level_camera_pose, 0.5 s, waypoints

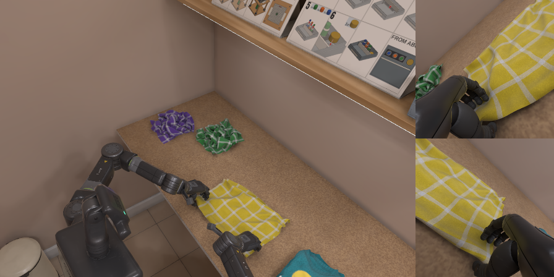R 121 1222 708, 6 100 6, 75 -8 65, 41, tips 15 20 124, 21 75 125, 4 77 125, -13 78 122, -28 80 109. L -62 1223 952, 7 100 5, -81 8 -58, 41, tips 15 -20 123, 21 -75 125, 4 -77 125, -13 -75 121, -28 -77 110. Base. Camera 1239, -1 66 75, 100 2 0
R530805427506600506575492565041t500500500i500500500m500500500r500500500l500500500 L484806488507600505419508442041t500500500i500500500m500500500r500500500l500500500 B500500500

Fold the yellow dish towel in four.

R531806427506600506575491566048t500496501i500503500r500497500l500498500 L485806488507600505418509443050t500507501i500498501m500501501r500498500l500499500 B501500500
